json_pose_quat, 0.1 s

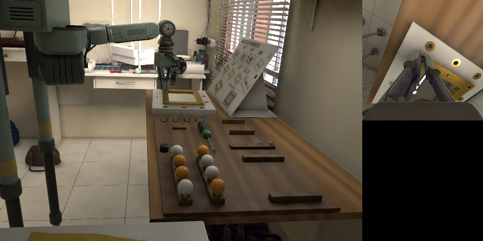R 518 461 54, 0 0 -100, 84 54 0, 7. Base. Camera 492 -881 366, 7 94 -33, 100 -6 5
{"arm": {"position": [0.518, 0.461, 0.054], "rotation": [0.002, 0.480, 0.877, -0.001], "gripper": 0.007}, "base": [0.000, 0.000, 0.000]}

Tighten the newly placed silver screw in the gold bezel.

{"arm": {"position": [0.518, 0.461, 0.053], "rotation": [0.001, 0.635, 0.773, -0.001], "gripper": 0.000}}
